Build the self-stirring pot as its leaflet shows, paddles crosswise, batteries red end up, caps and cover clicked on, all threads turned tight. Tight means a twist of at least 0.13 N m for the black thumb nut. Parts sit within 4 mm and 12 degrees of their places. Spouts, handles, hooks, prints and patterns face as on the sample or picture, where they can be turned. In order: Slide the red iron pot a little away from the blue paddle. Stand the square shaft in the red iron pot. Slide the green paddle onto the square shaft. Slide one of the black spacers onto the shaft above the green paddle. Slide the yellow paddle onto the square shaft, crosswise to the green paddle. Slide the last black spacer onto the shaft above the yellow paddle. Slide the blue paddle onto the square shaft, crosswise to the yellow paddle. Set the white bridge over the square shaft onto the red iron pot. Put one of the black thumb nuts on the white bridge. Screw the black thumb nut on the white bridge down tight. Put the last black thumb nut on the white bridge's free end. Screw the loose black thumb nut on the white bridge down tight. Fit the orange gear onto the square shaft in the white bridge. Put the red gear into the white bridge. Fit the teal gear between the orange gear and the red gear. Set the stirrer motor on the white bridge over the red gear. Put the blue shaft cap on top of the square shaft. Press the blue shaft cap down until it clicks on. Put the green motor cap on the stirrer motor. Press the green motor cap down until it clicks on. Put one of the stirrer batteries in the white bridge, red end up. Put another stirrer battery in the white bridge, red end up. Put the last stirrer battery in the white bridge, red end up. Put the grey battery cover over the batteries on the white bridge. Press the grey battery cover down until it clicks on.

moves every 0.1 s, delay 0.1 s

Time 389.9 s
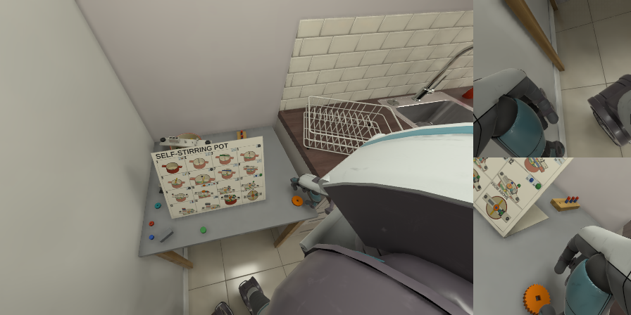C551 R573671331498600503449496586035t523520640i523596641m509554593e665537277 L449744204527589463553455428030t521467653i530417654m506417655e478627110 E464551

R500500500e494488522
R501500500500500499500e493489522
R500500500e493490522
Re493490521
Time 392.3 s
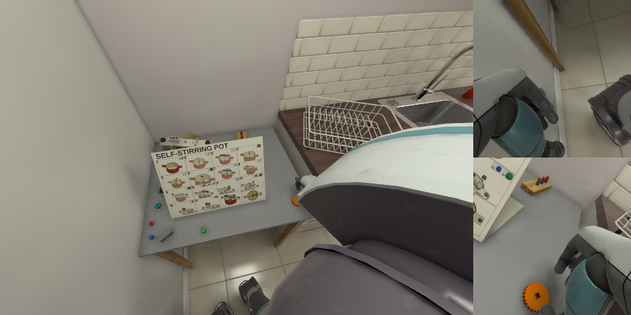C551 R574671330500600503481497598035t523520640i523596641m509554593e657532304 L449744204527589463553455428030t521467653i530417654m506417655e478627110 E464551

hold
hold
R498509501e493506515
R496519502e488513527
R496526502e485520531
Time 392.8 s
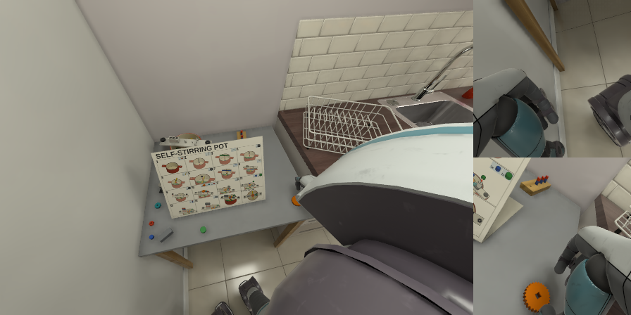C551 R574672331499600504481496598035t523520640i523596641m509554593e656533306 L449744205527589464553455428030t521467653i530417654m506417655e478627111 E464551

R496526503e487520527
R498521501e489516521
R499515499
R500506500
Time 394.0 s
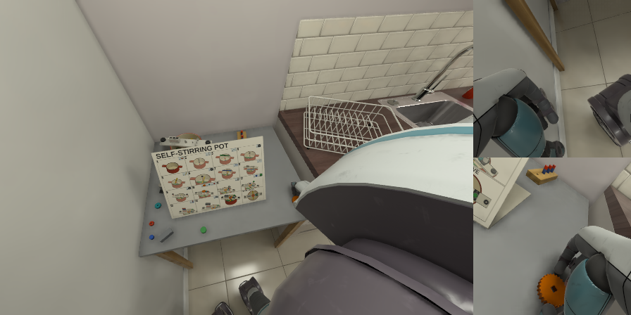C551 R573683331500600502481498598033t524521638i524595639m509554593e650541318 L449744204527589464553455428030t521467653i530417654m506417655e478627110 E464551

Ri501496497
Rt500502499i500496499
Rt500498503i500499500
Rt500501502i500497499m500500498
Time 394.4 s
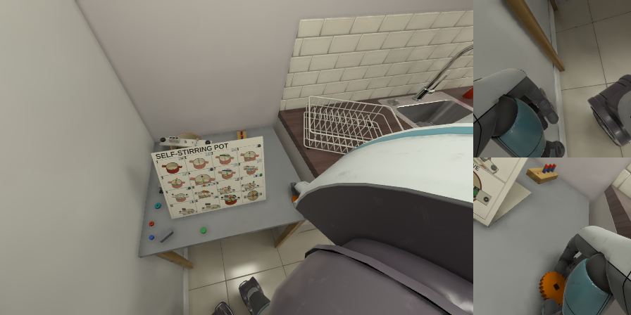C551 R573684331500600503481497598027t524525633i525590635m509554593e649542319 L449744204527589464553455428030t521467653i530417654m506417655e478627110 E464551

Rt500504501i501495498m500499496
Rt501505500i501494498
Rt501506499i501492499m500500496
R500499500t501508496m500500496
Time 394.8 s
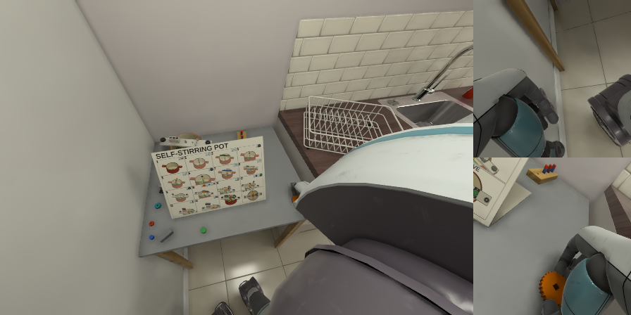C551 R573684331500600503481497598025t524525635i525589634m509554589e649542319 L449744204527589464553455428030t521467653i530417654m506417655e478627110 E464551

R500492500m500500496
R500481501m500500496
R498468505m500500496
R495460512
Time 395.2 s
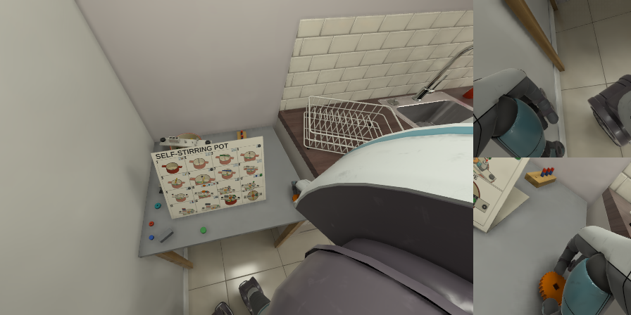C551 R572679331500600503481497598025t524526633i525589636m509554584e650539316 L449744204527589464553455428030t521467653i530417654m506417655e478627110 E464551

R488462525m500501497
R482469539
R479476548
R478480551500499500500i501492497m500501498
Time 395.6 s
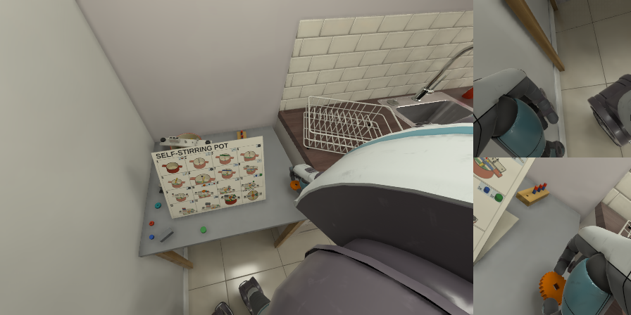C551 R567664343500600503481497598025t524527633i525589636m509555580e654530309 L449744204527589464553455428030t521467653i530417654m506417655e478627110 E464551

R478483551
R477485551501498500500
R478485551
R478485551501498501500
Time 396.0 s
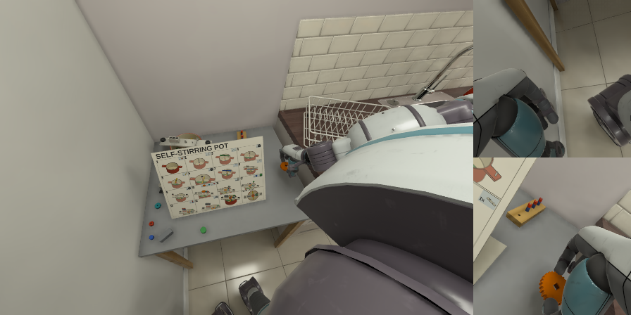C551 R558658364500600503479497598025t524527633i525589635m509556578e652532313 L449744204527589463553455428030t521467653i530417654m506417655e478627110 E464551

R477484551501498501500
R474484549501497500500
R469483544
R462483538500498500500
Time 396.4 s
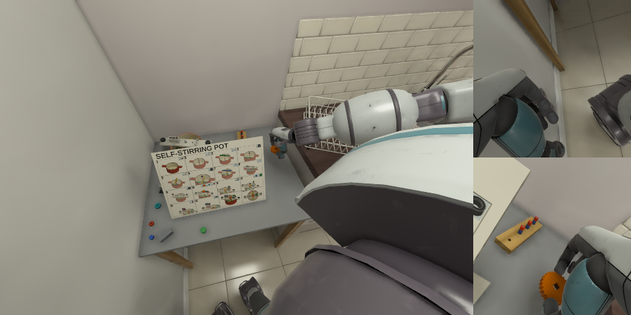C551 R548651385500600503476497597025t524527633i525589635m509556578e648537320 L449744204527589463553455428030t521467653i530417654m506417655e478627110 E464551

R456482529500497500500
R451481522501497500500
R448482515501497500500
R446482511501497500500
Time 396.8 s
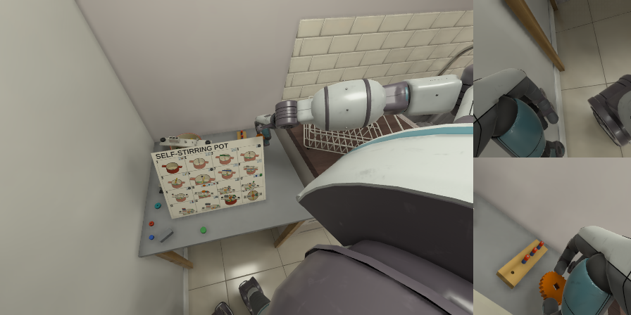C551 R529644397500600502472498596025t524527633i525589635m509556578e640546331 L449744204527589463553455428030t521467653i530417654m506417655e478627110 E464551

R446482508501497500500e467517531
R446483506501497500500
R445482506500497500500
R445485504500497500500
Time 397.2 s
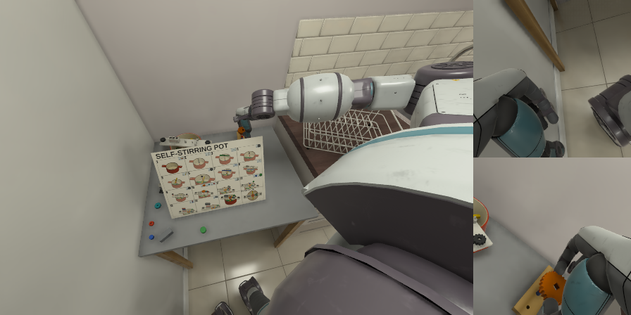C551 R507636400500600503468497595025t524527633i525589635m509556578e627554344 L449744204527589464553455428030t521467653i530417654m506417655e478627110 E464551

R445482505500497500500
R446483505500497500500
R445482505500497500500
R445483505501497500500e453507524
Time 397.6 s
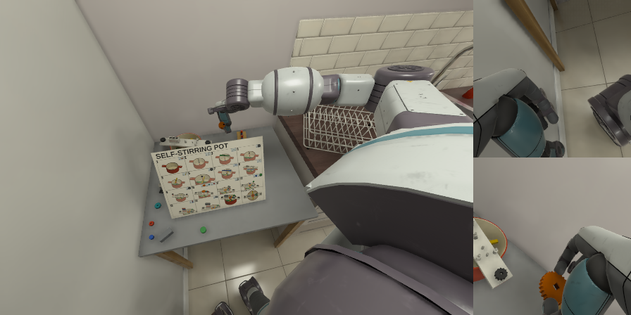C551 R484629403500600502464498593025t524527633i525589635m509556578e610560356 L449744204527589463553455428030t521467653i530417654m506417655e478627110 E464551

R445483505501497500500
R445482506
R445483505500498500500
R446484505500497500500e450501516
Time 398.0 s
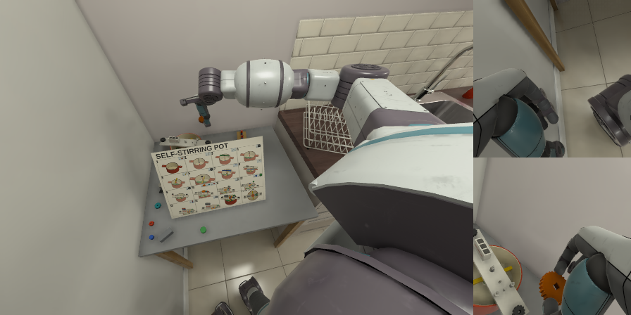C551 R461622405500600502461498592025t524527633i525589635m509556578e590563365 L449744204527589463553455428030t521467653i530417654m506417655e478627110 E464551

R445489505e449500513
R447498505501498501500e450504510
R455518504501498501500e458512505
R468540503e470520501
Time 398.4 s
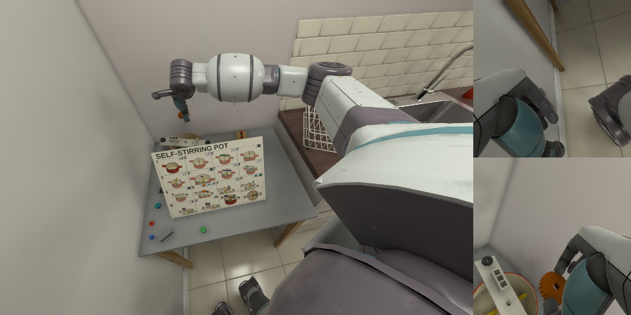C551 R439619407500600502458498591025t524527633i525589635m509556578e569564371 L449744204527589463553455428030t521467653i530417654m506417655e478627110 E464551

R484553502500499500500e483524497
R494556501e492525494
R500554500501499501500e498523493
R501549500e499521494
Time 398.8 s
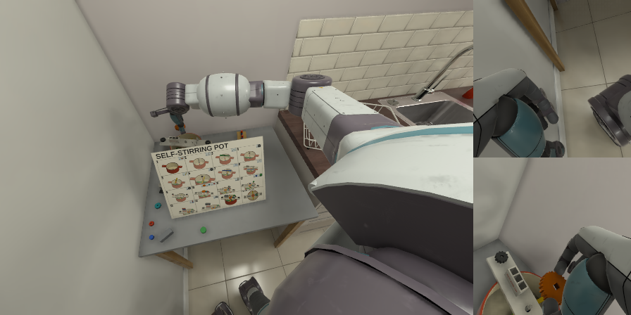C551 R432640408500600502457498590025t524527633i525589635m509556578e559573370 L449744204527589464553455428030t521467653i530417654m506417655e478627110 E464551

R502539500
R501526500
R501512500
hold
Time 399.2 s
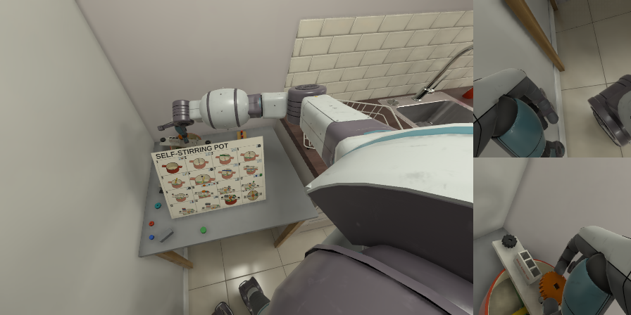C551 R432654408500600503456497590025t524527633i525589635m509556578e558580368 L449744204527589464553455428030t521467653i530417654m506417655e478627110 E464551

hold
hold
hold
Re498489503
Re496480507
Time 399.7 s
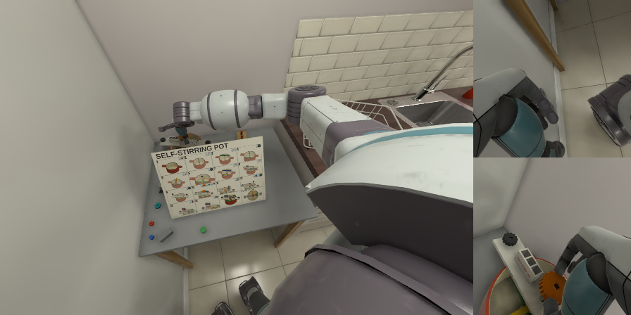C551 R432654408500600503456497590025t524527633i525589635m509556578e558580368 L449744204527589464553455428030t521467653i530417654m506417655e478627110 E464551

Re495475508
Re494477507
Re494475506
R500499500499500500500e493475506
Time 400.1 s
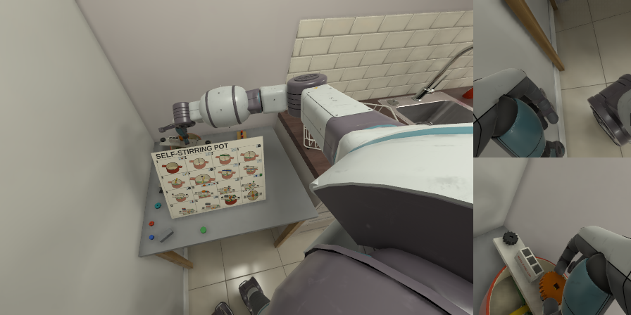C551 R432655408499600503456497590025t524527633i525589635m509556578e556572371 L449744204527589463553455428030t521467653i530417654m506417655e478627110 E464551

Re493478505
hold
hold
hold
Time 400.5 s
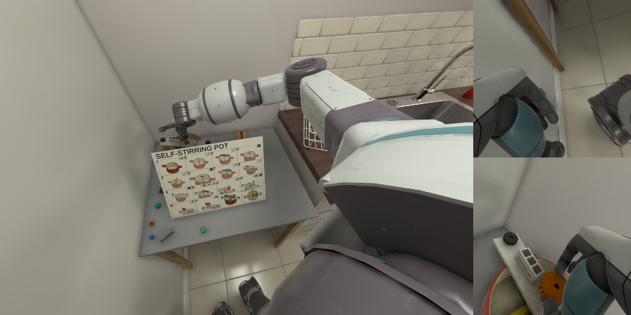C551 R432654408499600502456497590025t524527633i525589635m509556578e554563373 L449744204527589464553455428030t521467653i530417654m506417655e478627110 E464551

hold
hold
R500500500
R500503499501501500500
R501505499501502500500
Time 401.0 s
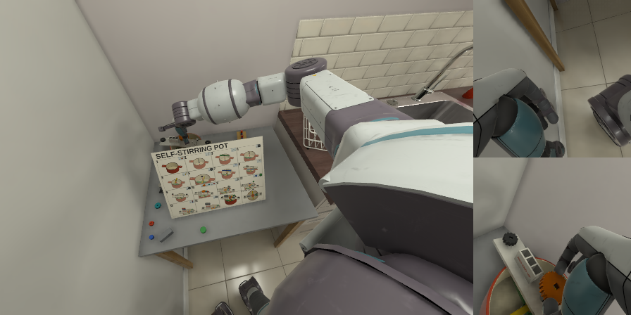C551 R432654408499600502456498590025t524527633i525589635m509556578e554563373 L449744204527589464553455428030t521467653i530417654m506417655e478627110 E464551

R501506498502503500500
R500505499502503500500e497501500
R500506498502502500500
R500506499
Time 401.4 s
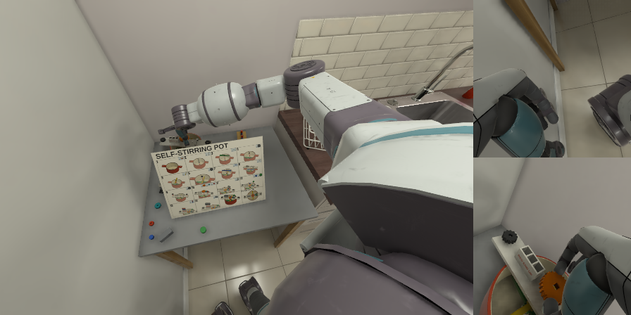C551 R432657407499600504460496591025t524527633i525589635m509556578e553565373 L449744204527589463553455428030t521467653i530417654m506417655e478627110 E464551

R500506499500501500500
R500506500
R500506500
R500506500
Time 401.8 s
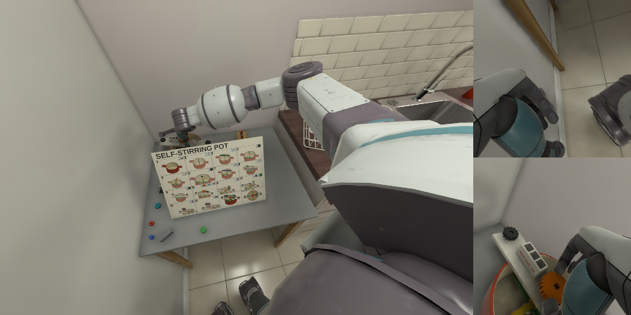C551 R433659407499600505461495592025t524527633i525589635m509556578e552566372 L449744204527589464553455428030t521467653i530417654m506417655e478627110 E464551

R500505500
R500505500
R500506500
R500506501
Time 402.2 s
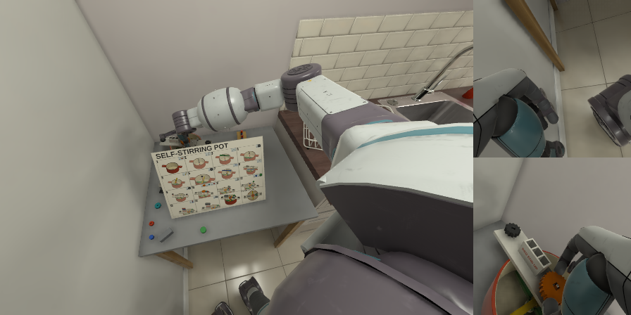C551 R433661407499600505461495592025t524527633i525589635m509556578e552567372 L449744204527589464553455428030t521467653i530417654m506417655e478627110 E464551

hold
hold
Rt500506498i501492498
Rt500503499i500496499
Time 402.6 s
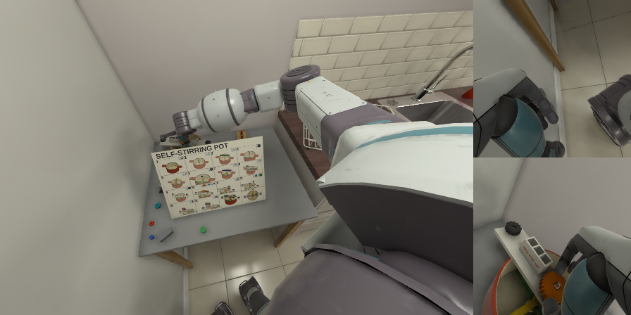C551 R432662408499600505461495592025t524527633i525589635m509556578e552568372 L449744204527589464553455428030t521467653i530417654m506417655e478627110 E464551

R500500500t500499500i500499500
R500499500i500501500
R500497500t500499500
Rt500499500i500501500
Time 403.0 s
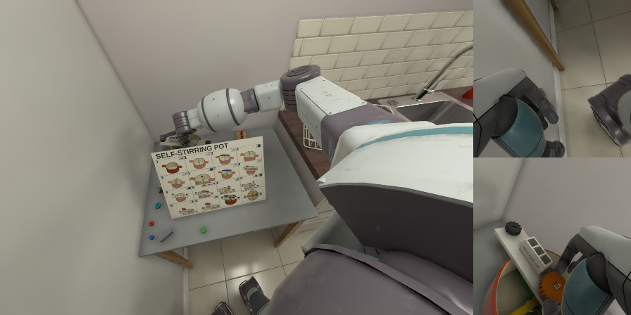C551 R432662407500600505461495592027t524525633i525591636m509556578e552568372 L449744204527589463553455428030t521467653i530417654m506417655e478627110 E464551

R500498500t500498500i500501500
Rt499494506i499505505m500500502
Rt498495506m500499507
Rt498498504i499503503m500500507
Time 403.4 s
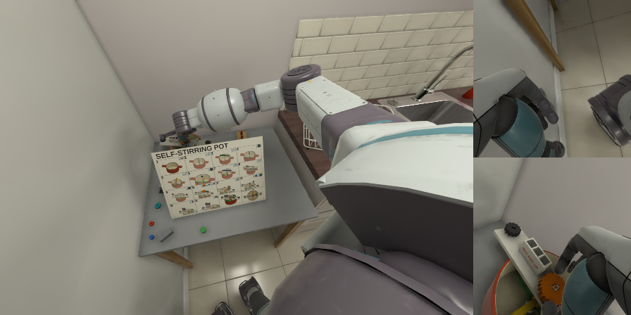C551 R432661407499600505461495592033t524522636i524595639m509556580e552568372 L449744204527589464553455428030t521467653i530417654m506417655e478627110 E464551

R501496500t498499501m500500507
R501489500t498499501m500500507e503492502
R504476496t500499501m500499506e509485503
R509466490t502500500e516481502
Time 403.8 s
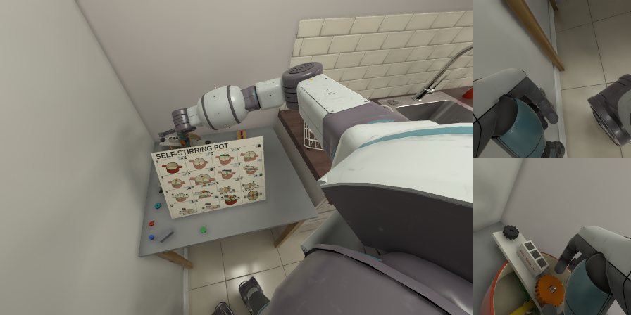C551 R433658407499600505461495592034t521521639i523596640m509555590e553566372 L449744204527589463553455428030t521467653i530417654m506417655e478627110 E464551

R516460483m500500502e523480501
R520455480500500500500e527478501
R523454477e529478500
R523453477499499500500e530478499
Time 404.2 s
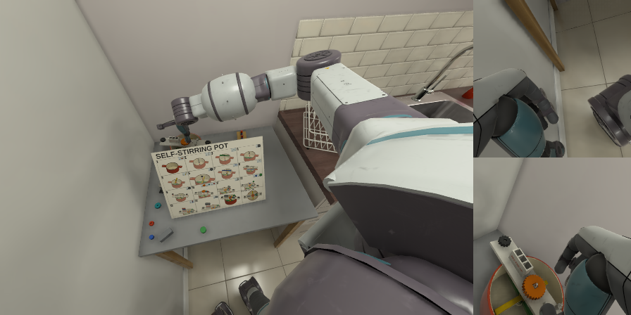C551 R439641400499600506461494592034t523521639i523596640m509555593e561558373 L449744204527589464553455428030t521467653i530417654m506417655e478627110 E464551

R520453475e527478497
R517456471498499501500e523480497
R509459463498498501500e514483498
R503467456498498501500e504487500
